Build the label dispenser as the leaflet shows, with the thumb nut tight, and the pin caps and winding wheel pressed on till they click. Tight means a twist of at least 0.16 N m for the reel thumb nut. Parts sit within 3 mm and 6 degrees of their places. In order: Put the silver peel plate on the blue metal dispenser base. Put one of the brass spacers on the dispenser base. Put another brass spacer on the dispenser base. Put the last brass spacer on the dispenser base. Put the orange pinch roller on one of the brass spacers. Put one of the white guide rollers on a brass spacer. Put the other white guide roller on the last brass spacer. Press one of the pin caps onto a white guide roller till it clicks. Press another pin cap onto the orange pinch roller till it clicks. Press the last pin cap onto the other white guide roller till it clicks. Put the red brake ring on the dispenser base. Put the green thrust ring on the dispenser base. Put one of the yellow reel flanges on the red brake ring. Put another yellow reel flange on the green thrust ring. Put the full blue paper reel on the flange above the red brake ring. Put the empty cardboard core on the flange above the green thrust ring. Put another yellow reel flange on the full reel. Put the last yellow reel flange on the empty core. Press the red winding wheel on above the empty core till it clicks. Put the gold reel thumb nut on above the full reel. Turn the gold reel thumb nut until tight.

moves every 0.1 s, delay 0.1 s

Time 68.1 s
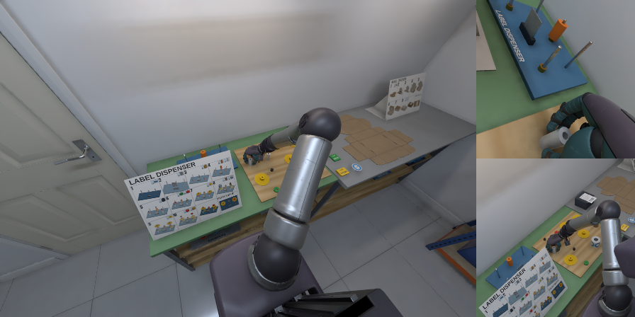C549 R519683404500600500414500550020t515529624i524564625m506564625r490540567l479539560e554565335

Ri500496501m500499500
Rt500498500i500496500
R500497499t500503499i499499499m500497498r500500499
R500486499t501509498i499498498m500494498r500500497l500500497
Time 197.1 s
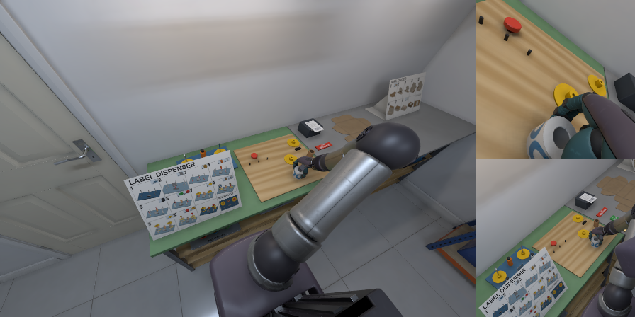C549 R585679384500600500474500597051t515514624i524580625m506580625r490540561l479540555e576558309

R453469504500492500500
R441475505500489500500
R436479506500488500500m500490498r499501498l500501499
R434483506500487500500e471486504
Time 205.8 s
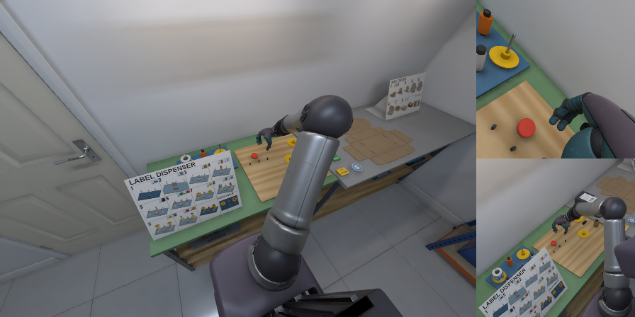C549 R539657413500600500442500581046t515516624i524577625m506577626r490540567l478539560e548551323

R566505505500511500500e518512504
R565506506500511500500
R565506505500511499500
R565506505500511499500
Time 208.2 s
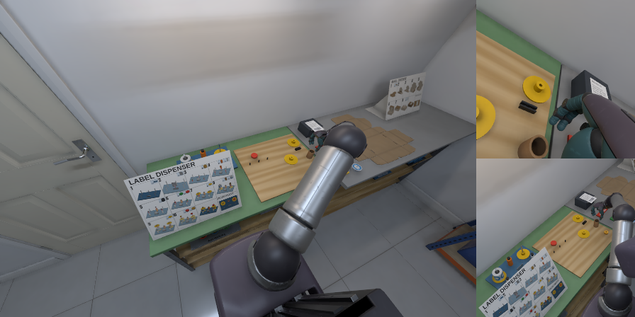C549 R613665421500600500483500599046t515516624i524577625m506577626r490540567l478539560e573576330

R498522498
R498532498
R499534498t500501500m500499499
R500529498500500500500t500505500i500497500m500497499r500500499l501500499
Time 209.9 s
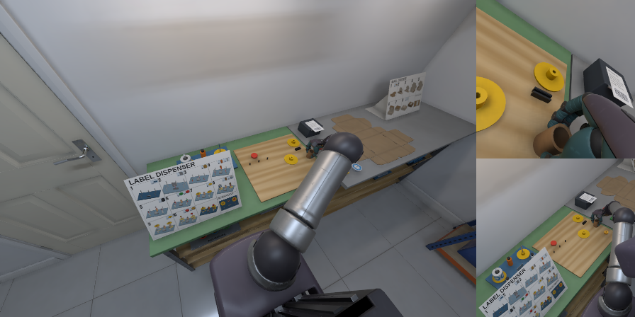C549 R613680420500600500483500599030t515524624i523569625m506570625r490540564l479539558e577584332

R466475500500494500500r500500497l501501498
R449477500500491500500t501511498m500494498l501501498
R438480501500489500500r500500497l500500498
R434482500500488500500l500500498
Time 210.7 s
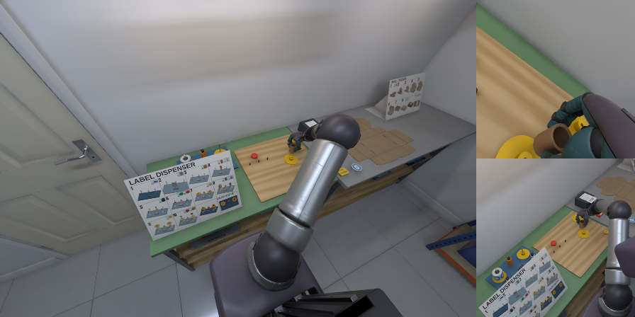C549 R580668421500600500463500593029t515525624i523569626m506569625r490541558l479540553e564566330

R432485501500488501500r499501499e472485501
R432485501500488501500e472486502
R432485500500488500500l500501499e473488501
R432485500500488500500r500501499e474489501
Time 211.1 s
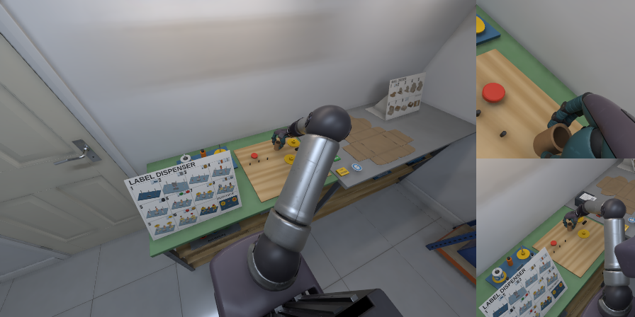C549 R556663422500600500450500587029t515525624i523569626m506569625r490542557l479541551e554560330

R432486500500488500500
R432486501500487501500
R432487500500487501500
R432487500500488500500
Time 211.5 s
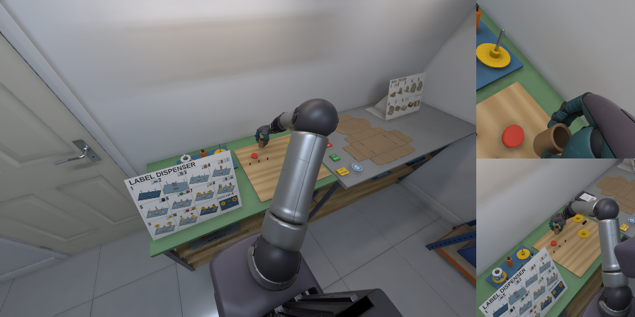C549 R532658422500600500438500578029t515525624i523569626m506569625r490542556l478542550e545557330

R432487500500488500500
R432487501500488500500
R432488501500488500500
R432489501500488500500
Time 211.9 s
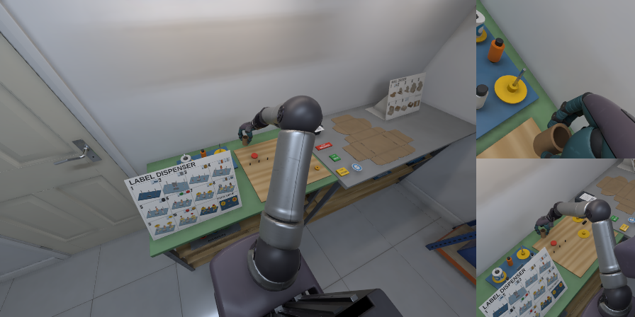C549 R508654423500600500427500568029t515525624i523569626m506569625r490542556l478542550e536556332

R432490501500488500500
R435493500500488501500
R444497500500490501500
R457501500501493501500
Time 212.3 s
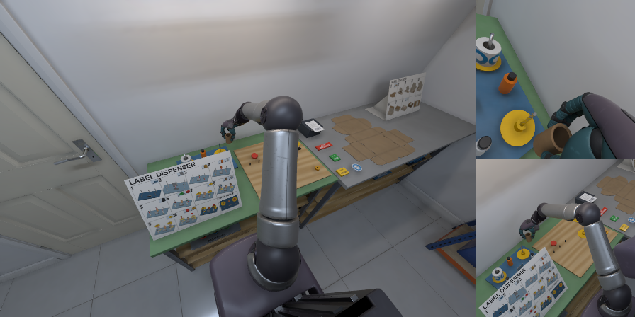C549 R484651423500600500417500556029t515525624i523569626m506569625r490542556l478542550e527558335

R475502499501496500500
R489501499
R498499499500499500500
hold
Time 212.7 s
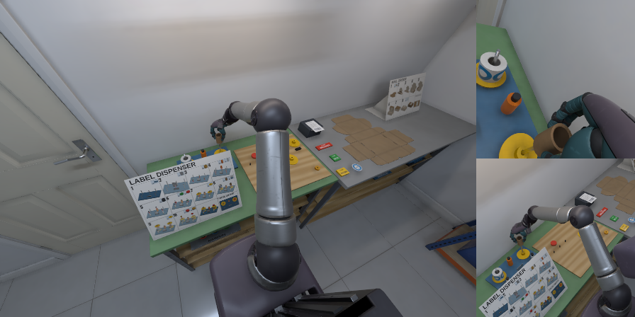C549 R473651423500600500414500551029t515525624i523569626m506569625r490542556l478542550e522560337

hold
R501512499
R501525499500500501500e499511509
R501536498
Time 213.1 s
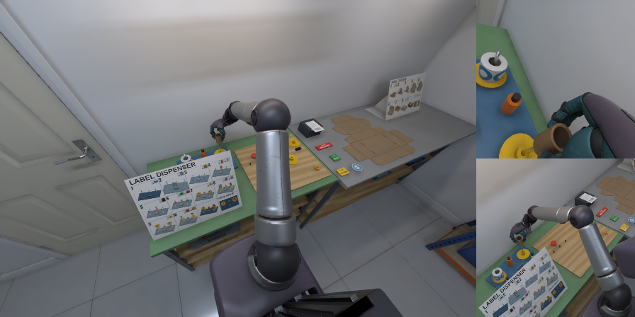C549 R473652424500600500413500550029t515525624i523569626m506569625r490542556l478542550e522561337

R501540499500500501500
R501541498
R501540499
R501533499
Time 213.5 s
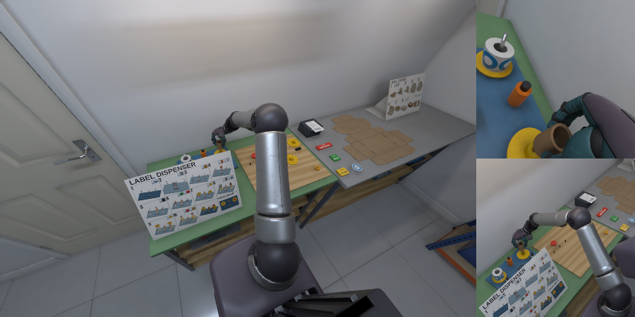C549 R473666423499600499413499550029t515525624i523569626m506569625r490542556l478542550e523567342

R500525499
R500514499
hold
hold
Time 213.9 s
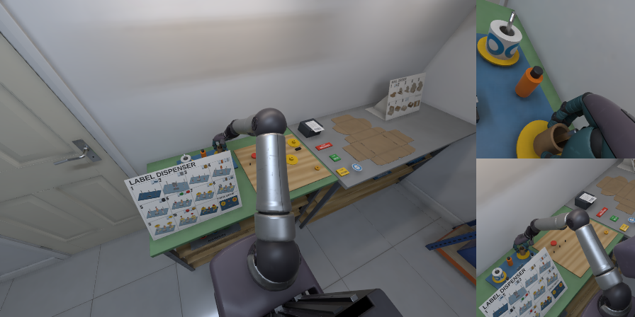C549 R473676423499600499413499550029t515525624i523569626m506569625r490542556l478542550e524572346

hold
Rt500512497i500494498r500501500
hold
R501499499
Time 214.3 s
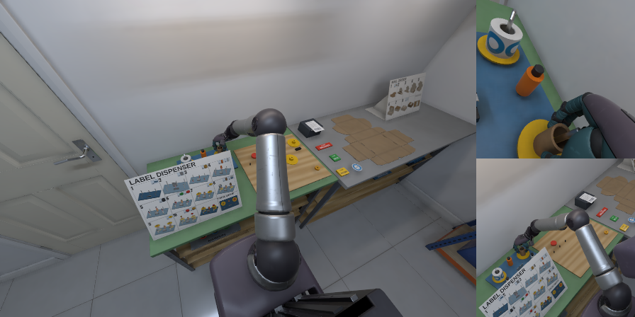C549 R473676423499600500413499550029t515525624i524569625m506569625r490543556l478542550e524573346

R502499499
R502499499500500501500
hold
hold
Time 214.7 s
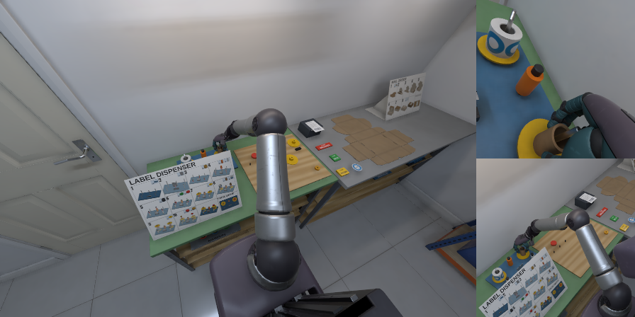C549 R473676423498600500413499550029t514525624i524569625m506570625r490543556l478542550e524573346

hold
Rt501509498i499496499m500496498
Rt500503500i500499500m500499500
Rt500499500i500501500m500501500
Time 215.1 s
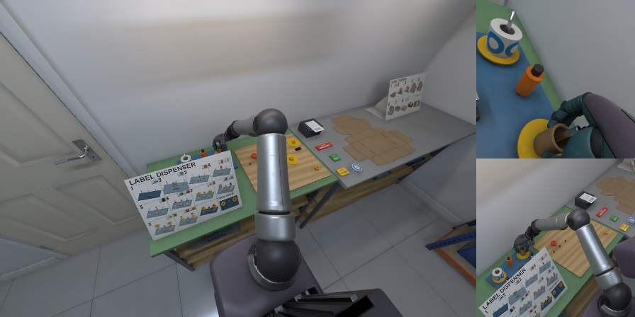C549 R473676423498600500413498550029t514525624i524569625m506570625r490543556l478542550e525573346

Rt500497500i500503500m500503500
Rt500497500i500503500m500503500
hold
Ri500502500r500499502l500500502
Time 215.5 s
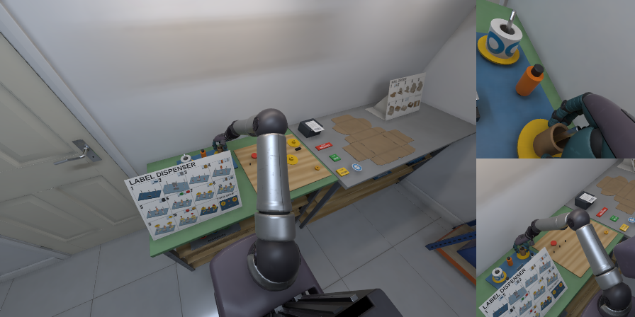C549 R473676423498600500413498550036t514521624i524572625m507573625r490543556l478542550e525573346

Rt501499500r500498506l500499503
R500497499t501495500i500505500m500504500r500499504l501498506
R500484499r500497504l500499503
R501469499t500502500i499500500m500499500r500499506l501499506
R502452499t500508499i499495499m500495499r500499504l501499503
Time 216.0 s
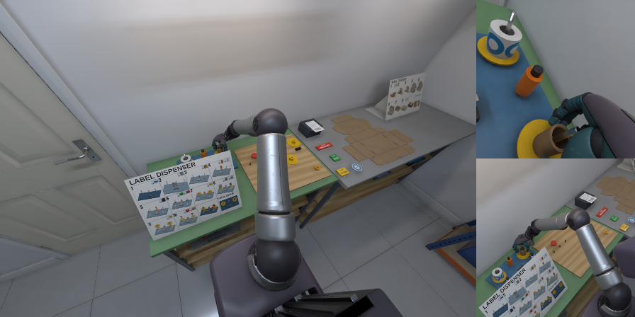C549 R473675423498600499413498550044t515517624i524576625m507576625r490541561l478540555e524572345

R507445499500501500500t500504500i500496500m500496500r500500503l501499503
R523451498500505500500t500503500i500499500m500499500
R542464496500508499500t501507499i500497500m500497500r500501498l500500499
R558480494500510499500t500501500i500499500m500499500r500501500l500500501
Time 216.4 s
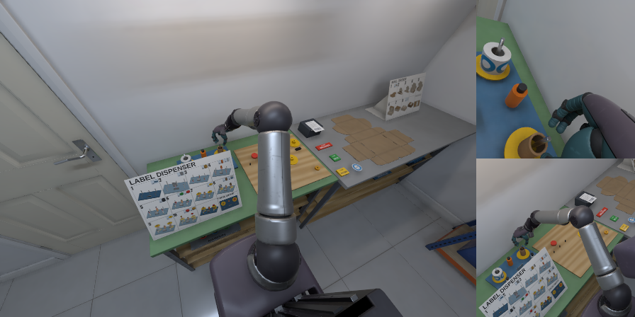C549 R476658423498600500414498552035t515523624i524573625m507572625r490540566l479539559e525563339

R565491494500511500500t500497500r500500501l500500501
R567500494499512500500l500500501
R567504494499512500500e523492489
R567507493500512500500
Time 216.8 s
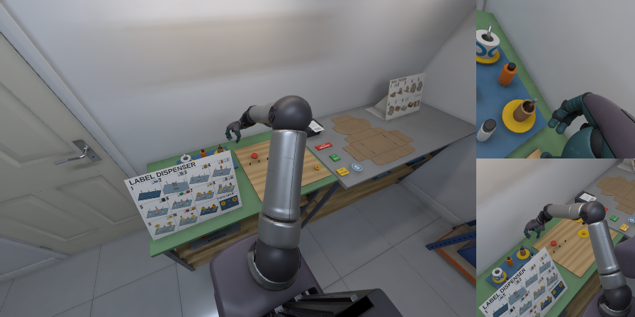C549 R497653422498600500422499563034t515523624i524572625m507571625r490540566l479539560e534556333

R567508493500512499500
R567509493500512499500
R566510493500512499500
R566511493500512500500
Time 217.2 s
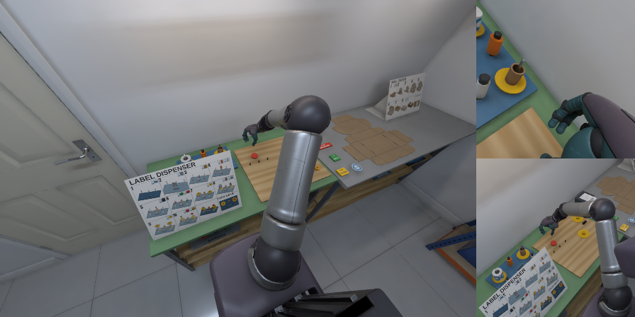C549 R520656420499600500432499573035t515522624i524572625m507571625r490540566l479539560e542555329

R566511493500512500500
R566511493500512500500
R566511494500512499500
R566511493500512499500
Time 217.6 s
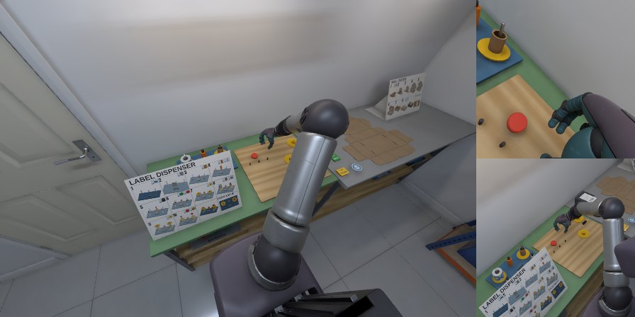C549 R544660418499600500444499583035t515522624i524572625m507571625r490540566l479539560e552556327

R566512493500512499500
R565512493500512500500
R563512494500512500500e519514501
R553512495500510499500e516513502
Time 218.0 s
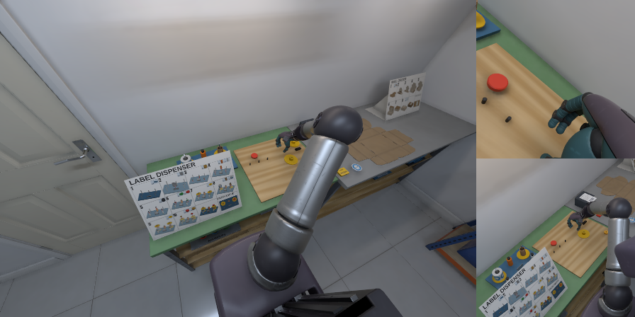C549 R567665416499600500456500590035t515522624i524572625m507571625r490540566l479539560e560560326

R540511495500507499500e513512502
R523507496500504499500
hold
hold
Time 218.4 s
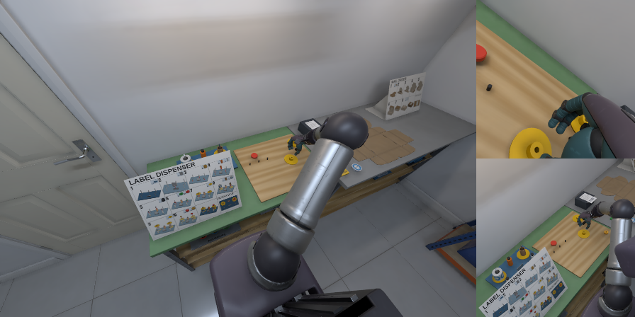C549 R583669415500600500466500594035t515522624i524572625m507571625r490540566l479539560e565564327

hold
hold
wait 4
R498509499
R498520499
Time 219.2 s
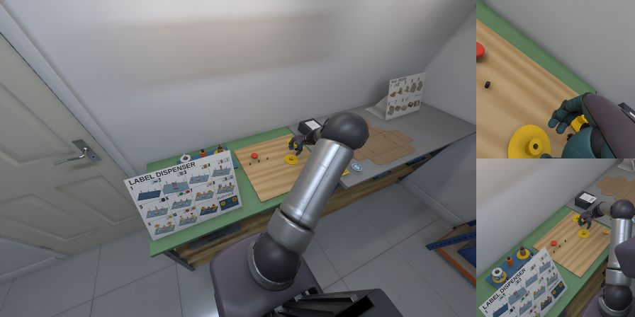C549 R583669414500600500466500594035t515522624i524572625m507571625r490540566l479539560e565564327

R499529499
R500531498t500503500i500497500m500498500
R500527498t500504500i500499500m500499500r500500499
R499521498t500503500i500498500m500498500r499500500
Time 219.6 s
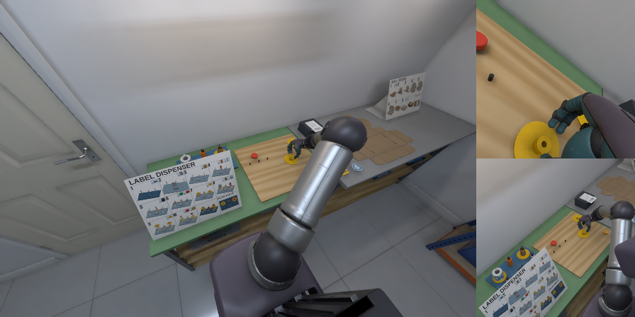C549 R583677415500600500466500594034t515522624i524571625m507571625r490540566l479539560e568568329

R499512499t500504500m500498500r500500499
Rt500499500i500501500m500501500r500500501
Rt500504500i500498500m500498500r500500499l500500499
Ri500496500m500496500r500500501l501500500
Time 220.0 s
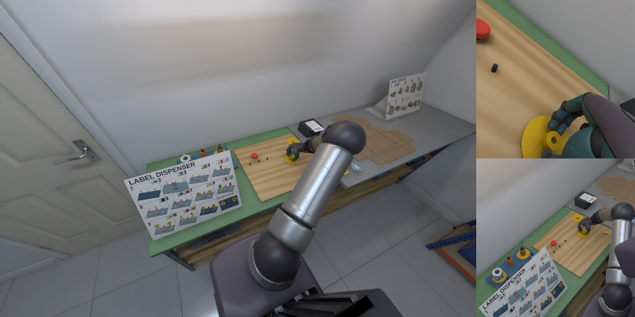C549 R583683414500600500466500594028t515526624i524570625m507569625r490540566l479539560e570572330

Ri500490500m500491500
Rt500503500i500496500m500496500
Rt500499500i500496500m500501500
Rt500503499i500500499m500499499r500500499
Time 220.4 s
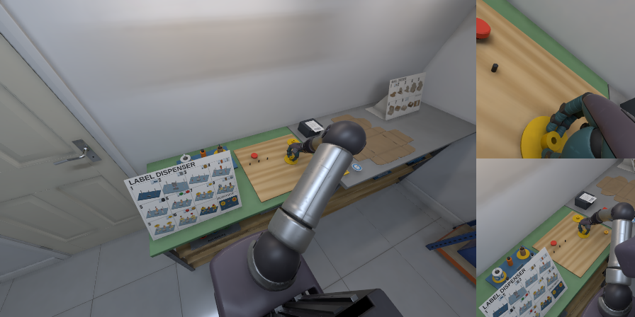C549 R583683415500600500466500594020t515528624i524563625m507564625r490540567l479539560e570572330

Rt500508498i499497499m500496499r500500497l500501498
Rt501511497i499496499m499494498l500500497
Rt501508498i499497499m499496499r500500497
Rt501508498i499496499r500500497l501500497
Rr500500497
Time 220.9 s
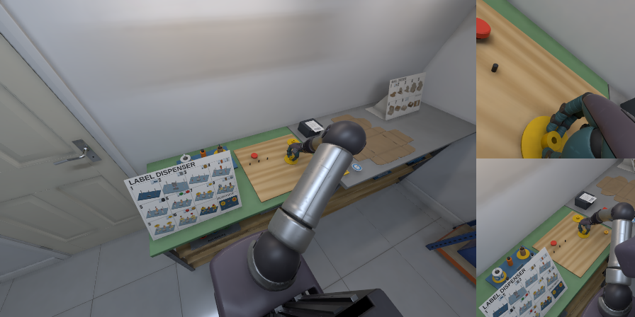C549 R583683414500600500466500594019t515530624i524563625m506564625r490540564l479539557e570572330

R499497499t500508498m500495498r500500497l501501498
R494489498500499500500i500496499r500500497l500500498
R485480498500498500500t500509498l500500498
R468475496500495500500r500501497l500500498
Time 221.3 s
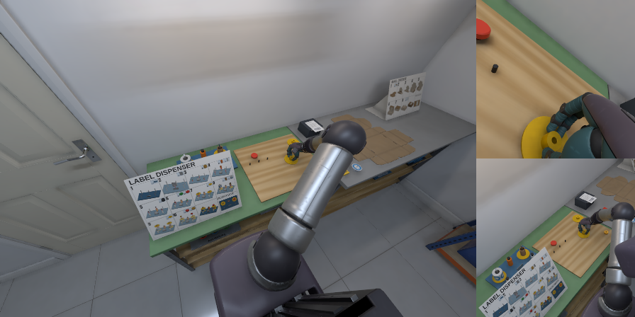C549 R582682414500600500466500594019t515529624i523563625m506564625r490540560l479540554e570571329

R451476495500492500500i499496499l500501498
R440480494500489500500t500510498
R436482494500488500500i499495499r499501499l500501499
R435483494500489500500m500495498l500501499
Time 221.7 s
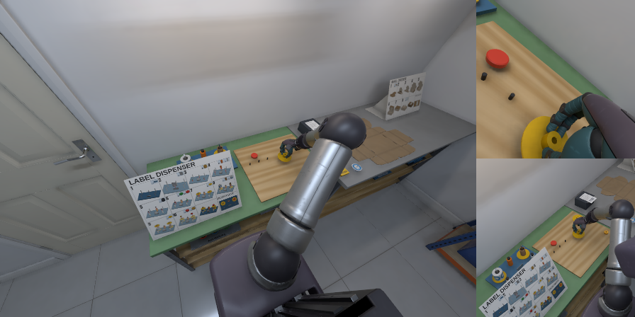C549 R568675413500600500458500591018t515530624i523563625m506564625r491541557l479540552e564563327

R434483494500489500500r500501499e472482498
R434484494500489501500e472484499
R434484494500488501500t501511497m500494498r500502499
R434484494500488500500
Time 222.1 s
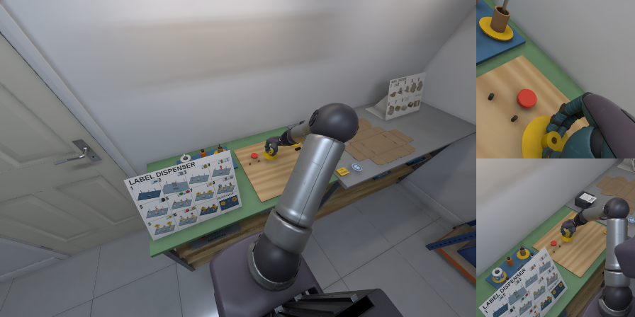C549 R545669411500600500446500584018t515530624i524563625m506564625r490542556l478541551e555557326

R434484493500488500500
R435484493500489500500
R435484493500489501500
R435484494500489501500
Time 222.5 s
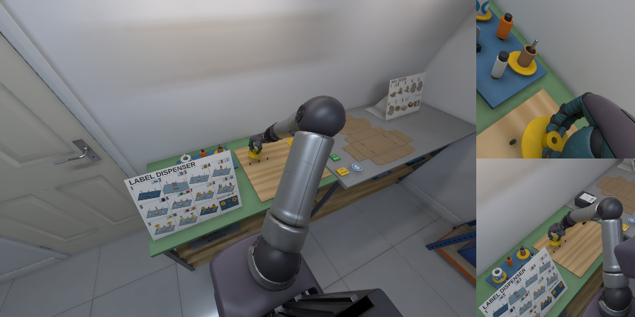C549 R522664409500600500434500575018t515530624i524563625m506564625r490543556l478541551e546553326

R434484494500488500500
R434485494500488500500
R434485494500488500500
R435485494500489500500
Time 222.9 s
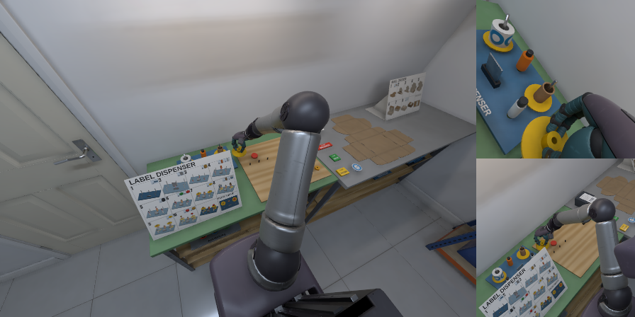C549 R499658408500600500424500565018t515530624i524563625m506564625r490543556l478541551e536550326

R435485494500489500500
R435486494500489501500e468502503
R434487494500488501500
R434488494500488501500
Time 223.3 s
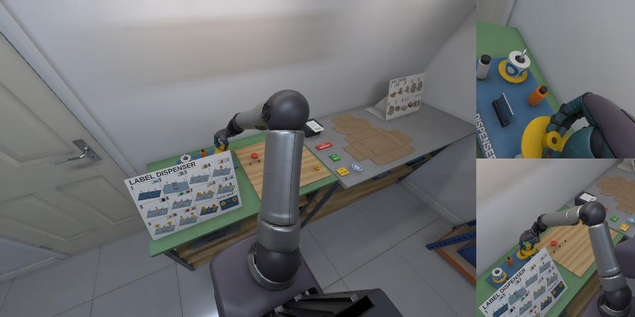C549 R476653406500600500416500554018t515530624i524563625m506564625r490543556l478541551e526550327

R434488493501489500500
R435490493501489500500
R434491493500489500500
R435495494500488501500
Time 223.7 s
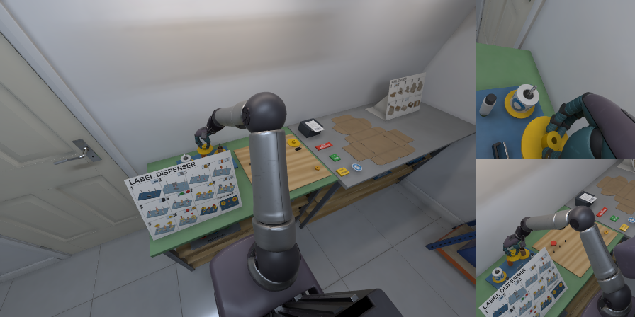C549 R452650404500600500409500542018t515530624i524563625m506564625r490543556l478541551e514552328

R437500494500489501500
R450507495500491500500
R464512496501494500500
R481511498
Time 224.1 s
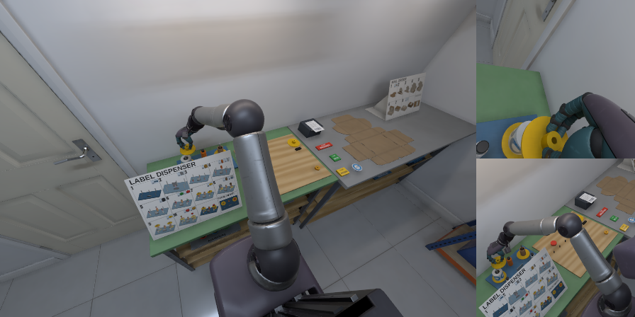C549 R430649402500600500404500529018t515530624i524563625m506564625r490543556l478541551e504559332

hold
R499501499500499501500
R501499499
hold
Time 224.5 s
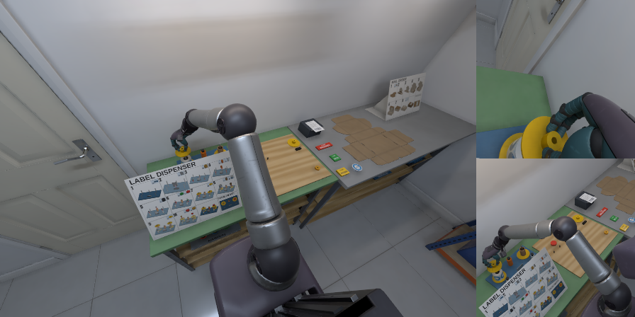C549 R425652401500600500404500526018t515530624i524563625m506564625r490543556l478541551e501562334

R502500499
R502509499499500500500
R502518499t500511497
R501526499
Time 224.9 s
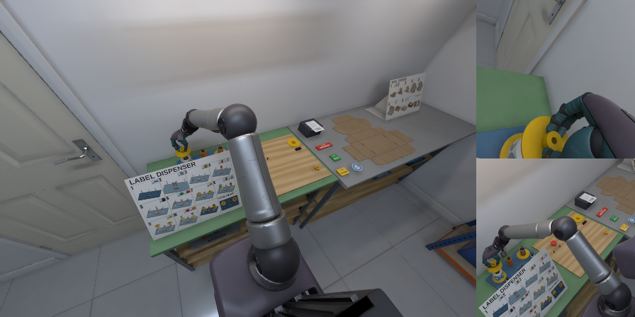C549 R425653401500600500403500526018t515530624i524563625m506564625r490543556l478541551e501563334

R501528499
R501525499
R501519499
R501511499500500500500
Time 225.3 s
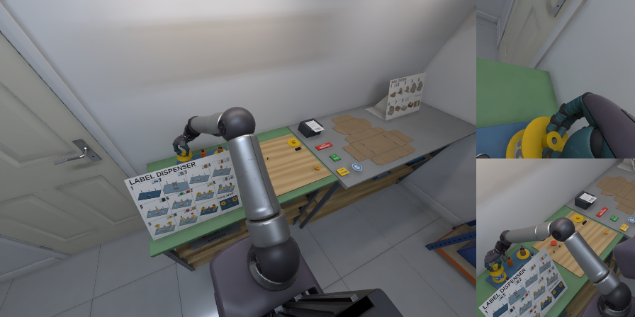C549 R425663401500600499403500526018t515530624i524563625m506564625r490543556l478541551e500567338

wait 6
R502499500
hold
hold
Rt500506498i500497499m500497499
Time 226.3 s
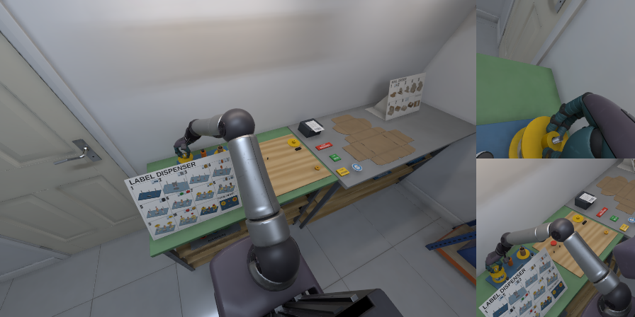C549 R425666401500600499403500526018t515530624i524563625m506564625r490543556l478541551e500568339

Rt500499500i500499500m500499500
Rt500498500i500502500m500502500
Rt500497500i500504500m500504500
hold
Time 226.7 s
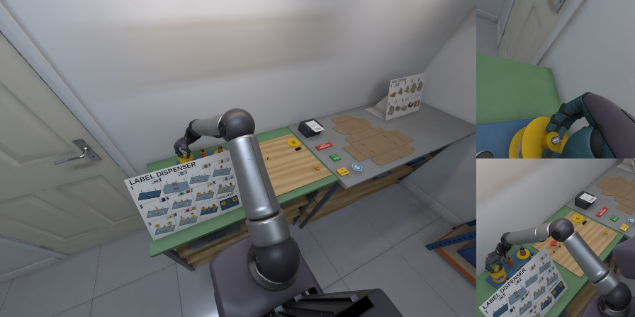C549 R425666401500600499403500526022t515527624i524564625m506565625r490543556l478541551e500568339

Rm500502500
Ri500502500r500498504l500500503
Rr500499504l500499503
R501491499t500496500i500505500m500504500r500498507l501498506
R501477499r500499504l500499503
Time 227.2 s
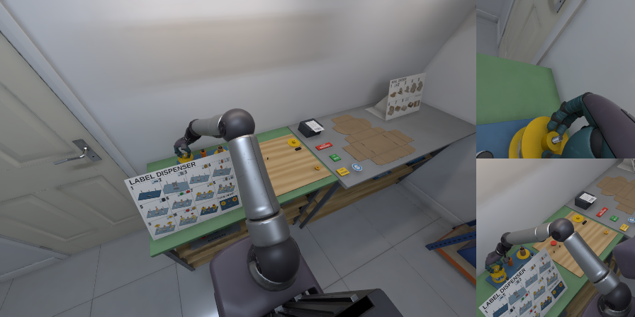C549 R425666401500600499403500526026t514526624i524568625m506568625r490542559l478541553e500568339

R510466502500502500500r500500503l500500503
R525463506500506500500r500500502l500500502
R542470512500511500500r500500502e516476486
R554480515500514500500r500500502l500500502
